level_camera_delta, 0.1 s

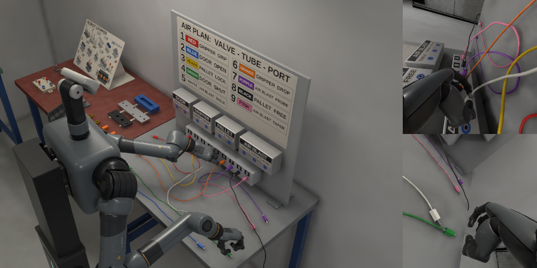R 123 1432 1036, 19 96 -23, 89 -7 45, 8, tips 18 29 107, 25 64 109, 6 44 75, -13 40 67. L 55 1408 1528, 48 74 47, -80 15 57, 1, tips 16 -33 107, 25 -56 109, 6 -45 63, -14 -43 56. Base. Camera 1485, 0 63 77, 100 0 0

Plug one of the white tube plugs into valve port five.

R500500500500500500499t500499500i500499500m500500500r500500500 L504499504502500498499t504487494i499513492m500500500r500500500 B500500500
